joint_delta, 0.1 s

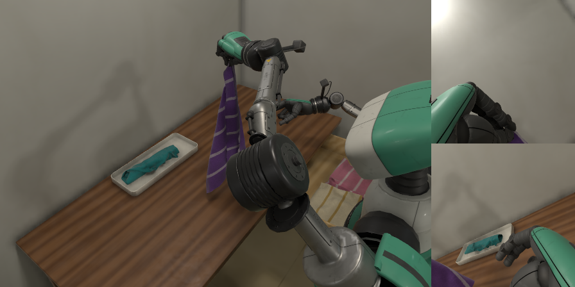R joints -9 53 30 109 106 -47 30, 504 -352 998, 30 89 -34, 95 -32 -1, 37, tips 15 21 124, 24 73 125, 7 72 125, -10 40 66, -21 39 59. L joints 152 15 -107 89 74 -45 71, 556 -124 1307, 56 -26 -79, -71 34 -62, 0, tips 16 -42 124, 24 -48 125, 6 -44 124, -10 -43 56, -22 -42 51. Torso joints 220. Base. Camera 80 603 1708, 47 -63 -62, -82 -57 -4

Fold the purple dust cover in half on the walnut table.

R500500500500500500500501t500500500i500500500m500501501r500501499l501500500 L500500500500500500499500t503471486i495514493m499512493r500501500l501501500 B500500500
